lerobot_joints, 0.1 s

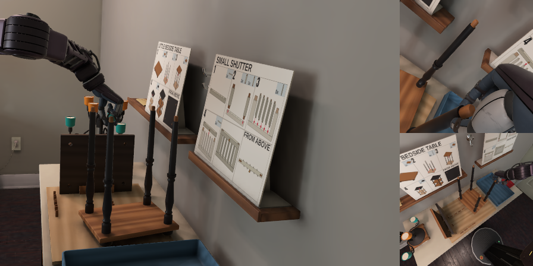R joints 101 56 -111 122 51 -68 83, 492 -187 416, -1 0 -100, 99 -11 -1, 6, tips 13 27 104, 13 53 105, 5 38 53, -8 34 48, -18 34 43. Torso joints 900. Base. Camera 271 -1473 707, 36 91 -23, 93 -35 9
{"j1.pos": 100.9, "j2.pos": 56.4, "j3.pos": -111.5, "j4.pos": 122.3, "j5.pos": 51.0, "j6.pos": -68.3, "j7.pos": 83.2, "grip.pos": 7, "thumb_x.pos": 12.9, "thumb_y.pos": 27.1, "thumb_z.pos": 104.1, "index_x.pos": 13.3, "index_y.pos": 53.4, "index_z.pos": 105.2, "middle_x.pos": 5.4, "middle_y.pos": 37.8, "middle_z.pos": 53.2, "ring_x.pos": -8.0, "ring_y.pos": 33.9, "ring_z.pos": 48.4, "little_x.pos": -18.0, "little_y.pos": 34.1, "little_z.pos": 43.4, "t1.pos": 900.2, "forward.pos": 0.0, "left.pos": 0.0, "turn_left.pos": 0.0}

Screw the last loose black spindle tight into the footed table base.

{"j1.pos": 102.9, "j2.pos": 54.3, "j3.pos": -113.6, "j4.pos": 122.7, "j5.pos": 50.7, "j6.pos": -72.0, "j7.pos": 91.2, "grip.pos": 5, "thumb_x.pos": 12.9, "thumb_y.pos": 26.1, "thumb_z.pos": 104.1, "index_x.pos": 13.3, "index_y.pos": 54.4, "index_z.pos": 105.2, "middle_x.pos": 5.5, "middle_y.pos": 36.3, "middle_z.pos": 54.0, "ring_x.pos": -8.0, "ring_y.pos": 32.9, "ring_z.pos": 49.4, "little_x.pos": -18.0, "little_y.pos": 33.1, "little_z.pos": 44.4, "t1.pos": 898.8, "forward.pos": 0.0, "left.pos": 0.0, "turn_left.pos": 0.0}
